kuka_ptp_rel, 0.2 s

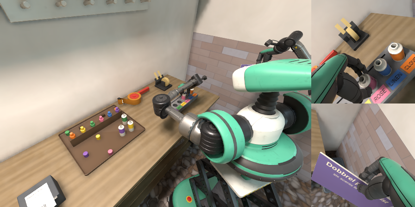R joints 130 87 -73 117 -95 106 -136, 395 -394 342, 0 0 -100, 94 -33 0, 0, tips 15 39 124, 23 52 126, 5 52 125, -10 43 56, -22 42 51. L joints 91 23 -83 94 45 -87 83, 583 13 80, 2 -3 -100, -98 -22 -1, 30, tips 16 -23 124, 24 -67 125, 7 -68 125, -10 -42 56, -22 -41 51. Torso joints 212. Base. Camera -177 538 717, 72 -27 -63, -34 -94 2

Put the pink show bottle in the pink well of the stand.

L: GRIP(33.6)
L: SET_thumb({thumb_x 0.3, thumb_y 1.2, thumb_z 0.1})
L: SET_index({index_x 0.0, index_y -1.1, index_z 0.1})
L: SET_middle({middle_x 0.0, middle_y -1.5, middle_z 0.1})
